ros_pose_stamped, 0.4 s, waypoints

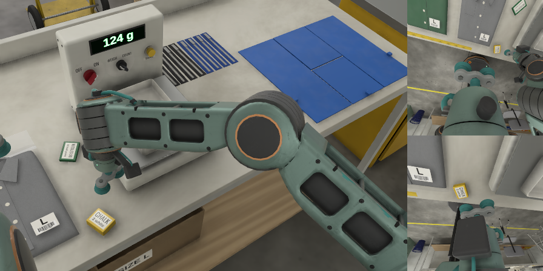R 639 -10 108, 0 -1 -100, 42 -91 1, 40. L 621 182 337, 1 0 -100, 0 -100 0, 40. Camera 156 165 842, 50 -43 -75, -57 -82 9
right_pose: {position: {x: 0.6385, y: -0.0105, z: 0.1079}, orientation: {x: 0.976, y: 0.217, z: -0.001, w: 0.004}}
right_gripper: {position: 0.0400}
left_pose: {position: {x: 0.6213, y: 0.1818, z: 0.3371}, orientation: {x: 1.000, y: 0.000, z: 0.004, w: 0.002}}
left_gripper: {position: 0.0400}

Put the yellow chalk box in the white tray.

right_pose: {position: {x: 0.6048, y: 0.0530, z: 0.0882}, orientation: {x: 0.952, y: 0.307, z: 0.001, w: 0.003}}
left_pose: {position: {x: 0.6217, y: 0.1818, z: 0.3368}, orientation: {x: 1.000, y: 0.000, z: 0.004, w: 0.002}}
